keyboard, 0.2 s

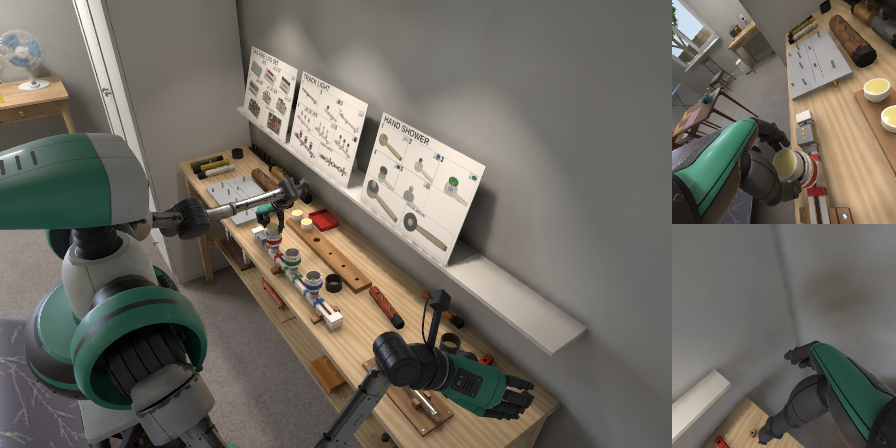R 271 646 485, 47 64 61, 79 -1 -61, 96, tips 15 -12 123, 21 106 124, 4 106 125, -13 107 122, -28 104 102. L -217 948 1324, 1 100 1, 80 -1 -60, 50, tips 15 -14 124, 24 -79 126, 6 -79 125, -10 -41 66, -21 -39 60. Base. Camera 1096, 0 58 82, 100 -1 0

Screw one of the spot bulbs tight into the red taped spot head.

L> e1 x4 thumb 0 -4 0 index 0 4 0 middle 0 3 0
